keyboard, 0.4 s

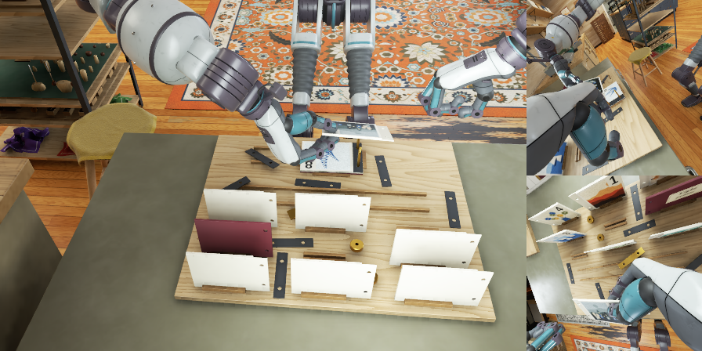R 98 616 740, 83 30 48, -11 92 -38, 0, tips 21 45 153, 30 66 154, 6 66 154. L 355 635 800, 0 100 0, 99 0 -11, 13, tips 24 -34 134, 26 -81 135, 9 -54 93. Base. Camera 772, -4 70 71, 100 5 0

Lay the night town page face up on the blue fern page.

R> a33 f40 w39 i19 e1 l2 x1
